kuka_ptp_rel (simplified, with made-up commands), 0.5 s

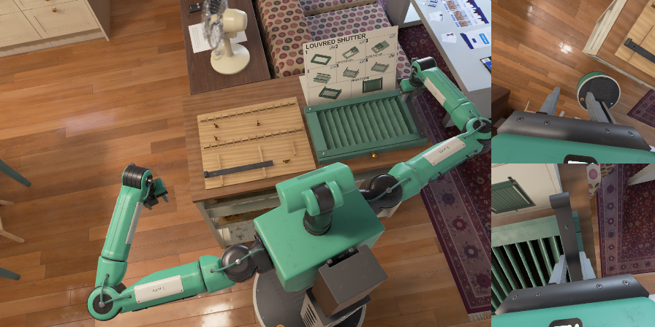R joints 110 90 -119 80 -88 78 7, 459 -733 81, 4 -1 -100, -29 -96 -1, 26. L joints 99 81 -78 122 -78 107 42, 424 419 269, 0 0 -100, -1 -100 0, 52. Torso joints 610. Base. Camera -218 245 1504, 45 -12 -88, -43 -90 -10

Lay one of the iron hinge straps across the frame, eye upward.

R: PTP_REL {A1 -0.31, A2 0.29, A3 0.10, A4 -0.23, A5 0.00, A6 -0.22, A7 -0.50}
R: GRIP(0.2)
